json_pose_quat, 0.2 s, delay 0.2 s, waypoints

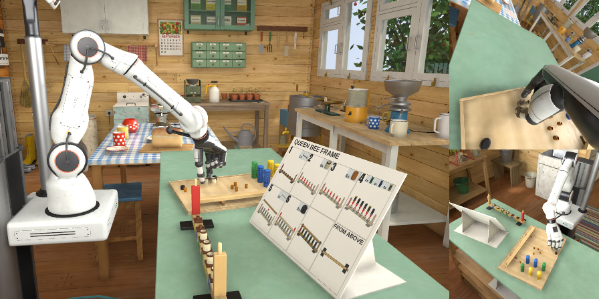R 534 196 33, 0 0 -100, 56 83 0, 15, tips 21 41 177, 21 93 178, 9 61 105, -14 57 94, -30 56 85. Base. Camera 386 -1229 486, 15 96 -23, 99 -15 1
{"arm": {"position": [0.534, 0.196, 0.033], "rotation": [0.002, -0.293, -0.956, 0.000], "gripper": 0.015, "thumb": [0.021, 0.041, 0.177], "index": [0.021, 0.093, 0.178], "middle": [0.009, 0.061, 0.105], "ring": [-0.014, 0.057, 0.094], "little": [-0.030, 0.056, 0.085]}, "base": [0.000, 0.000, 0.000]}

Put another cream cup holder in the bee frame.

{"arm": {"position": [0.534, 0.197, 0.034], "rotation": [0.001, -0.293, -0.956, -0.001], "gripper": 0.012, "thumb": [0.021, 0.044, 0.177], "index": [0.021, 0.089, 0.178], "middle": [0.009, 0.061, 0.104], "ring": [-0.014, 0.058, 0.093], "little": [-0.031, 0.056, 0.084]}, "base": [0.001, 0.001, 0.001]}
